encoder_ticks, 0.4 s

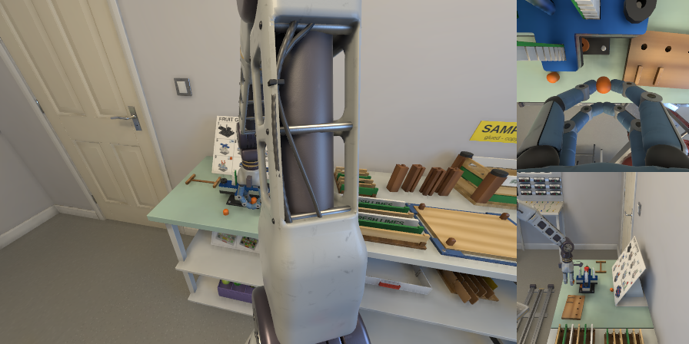R joints 41 14 127 0 39 111, 620 -270 80, 0 0 -100, -88 -48 0, 15, tips 19 -14 146, 18 17 146, -18 5 143, -18 -5 142. Torso joints 315. Base. Head -52 31. Camera 295 119 511, 52 -68 -51, -79 -61 0
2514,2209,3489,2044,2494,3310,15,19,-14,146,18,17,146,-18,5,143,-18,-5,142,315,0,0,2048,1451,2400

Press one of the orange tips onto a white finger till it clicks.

2483,2185,3339,2045,2670,3339,0,19,11,133,18,-20,125,-18,-21,127,-18,20,127,315,0,0,2048,1452,2401
